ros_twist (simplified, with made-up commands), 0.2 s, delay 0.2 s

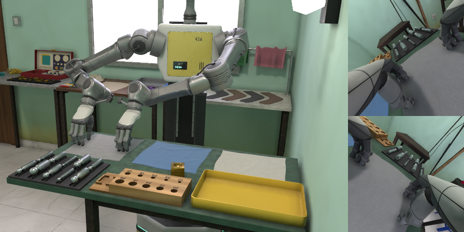R 417 -456 796, 0 0 -100, 95 -31 0, 50, tips 13 17 134, 25 83 135, 6 84 135, -11 84 131. L 475 -281 797, 1 0 -100, -95 32 0, 49, tips 13 -18 134, 25 -84 136, 6 -83 135, -11 -84 131. Base. Camera 1780 -116 1303, -96 3 -28, 2 100 2

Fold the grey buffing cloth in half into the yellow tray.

right_twist: {linear: {x: 0.000, y: 0.000, z: 0.000}, angular: {x: 0.00, y: 0.00, z: 0.00}}
right_gripper: {position: 0.041}
right_thumb: {thumb_x: 0.002, thumb_y: 0.020, thumb_z: 0.003}
right_index: {index_x: 0.000, index_y: -0.023, index_z: 0.000}
right_middle: {middle_x: 0.000, middle_y: -0.021, middle_z: 0.000}
right_ring: {ring_x: 0.000, ring_y: -0.020, ring_z: 0.000}
left_twist: {linear: {x: 0.000, y: 0.000, z: 0.000}, angular: {x: 0.00, y: 0.00, z: 0.00}}
left_gripper: {position: 0.040}
left_thumb: {thumb_x: 0.003, thumb_y: -0.023, thumb_z: -0.001}
left_index: {index_x: 0.000, index_y: 0.014, index_z: -0.001}
left_middle: {middle_x: 0.000, middle_y: 0.023, middle_z: -0.003}
left_ring: {ring_x: 0.000, ring_y: 0.020, ring_z: 0.000}
cmd_vel: {linear: {x: 0.000, y: 0.000}, angular: {z: 0.00}}
